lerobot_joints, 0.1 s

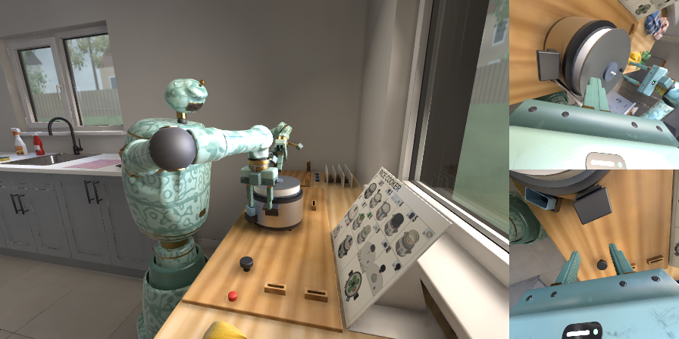R joints 117 42 -99 115 -112 103 -42, 455 -161 169, 1 1 -100, 99 -15 1, 54. L joints 92 56 -70 112 137 -77 -105, 477 127 219, 1 -71 -71, 1 -71 71, 0. Torso joints 250. Base. Camera 615 -840 457, -24 94 -24, 97 24 -3
{"right_j1.pos": 117.1, "right_j2.pos": 41.7, "right_j3.pos": -99.2, "right_j4.pos": 115.0, "right_j5.pos": -111.8, "right_j6.pos": 103.4, "right_j7.pos": -42.0, "right_grip.pos": 49, "left_j1.pos": 91.6, "left_j2.pos": 56.3, "left_j3.pos": -70.1, "left_j4.pos": 112.0, "left_j5.pos": 136.8, "left_j6.pos": -77.4, "left_j7.pos": -105.5, "left_grip.pos": 0, "t1.pos": 250.0, "forward.pos": 0.0, "left.pos": 0.0, "turn_left.pos": 0.0}

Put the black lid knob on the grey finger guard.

{"right_j1.pos": 116.2, "right_j2.pos": 51.4, "right_j3.pos": -104.1, "right_j4.pos": 118.9, "right_j5.pos": -114.3, "right_j6.pos": 100.1, "right_j7.pos": -56.9, "right_grip.pos": 49, "left_j1.pos": 91.6, "left_j2.pos": 56.3, "left_j3.pos": -70.1, "left_j4.pos": 112.0, "left_j5.pos": 136.8, "left_j6.pos": -77.4, "left_j7.pos": -105.4, "left_grip.pos": 0, "t1.pos": 250.0, "forward.pos": 0.0, "left.pos": -0.1, "turn_left.pos": 0.0}
